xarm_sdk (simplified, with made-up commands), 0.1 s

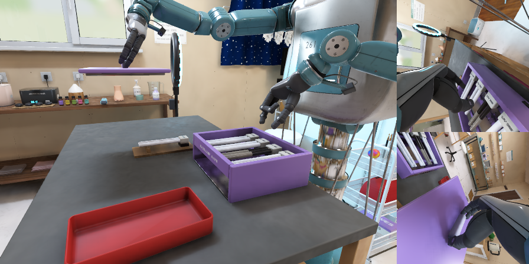R 703 -145 1106, 48 -1 -88, 2 100 0, 64, tips 16 8 125, 21 86 125, 4 87 125. L 368 79 953, 49 -1 -87, 2 100 0, 20, tips 15 -22 124, 15 -71 125, 6 -44 74. Base. Camera 752 540 1100, -35 -89 -30, -93 37 0
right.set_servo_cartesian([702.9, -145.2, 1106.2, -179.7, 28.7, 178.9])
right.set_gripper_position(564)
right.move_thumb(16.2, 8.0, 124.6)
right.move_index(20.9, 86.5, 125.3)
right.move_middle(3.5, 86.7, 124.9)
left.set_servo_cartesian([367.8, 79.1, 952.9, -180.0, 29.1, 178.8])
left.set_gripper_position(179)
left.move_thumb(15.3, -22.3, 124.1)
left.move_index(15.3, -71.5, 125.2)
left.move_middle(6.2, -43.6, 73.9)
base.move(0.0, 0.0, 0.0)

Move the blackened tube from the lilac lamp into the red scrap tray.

right.set_servo_cartesian([702.7, -145.4, 1106.7, -179.7, 28.7, 178.8])
right.set_gripper_position(433)
right.move_thumb(17.4, 41.9, 118.3)
right.move_index(20.7, 62.1, 122.3)
right.move_middle(4.0, 74.9, 122.9)
left.set_servo_cartesian([367.2, 82.6, 947.9, -180.0, 29.1, 178.8])
left.move_thumb(15.4, -21.8, 124.2)
left.move_index(15.3, -71.0, 125.2)
left.move_middle(6.2, -43.7, 74.1)
